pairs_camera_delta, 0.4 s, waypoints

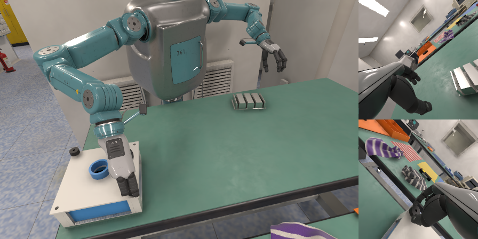R -113 164 477, 8 82 57, 29 53 -80, 10, tips 7 29 125, 21 63 125, 7 44 70. L 433 -233 918, 21 94 28, -34 -20 92, 61, tips 15 -9 125, 21 -85 125, 4 -85 125. Base. Camera 503, -8 -81 -57

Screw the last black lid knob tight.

R: position x=+0 y=-1 z=-1 grip=+2 thumb thumb_x=+9 thumb_y=-2 thumb_z=-1 index index_x=-7 index_y=+4 index_z=+0 middle middle_x=+0 middle_y=+0 middle_z=+0 | L: position x=+0 y=+0 z=+0 grip=+1 thumb thumb_x=+0 thumb_y=+0 thumb_z=+0 index index_x=+0 index_y=+0 index_z=+0 middle middle_x=+0 middle_y=+0 middle_z=+0 | base forward=+0 left=+0 turn_left=+0.0
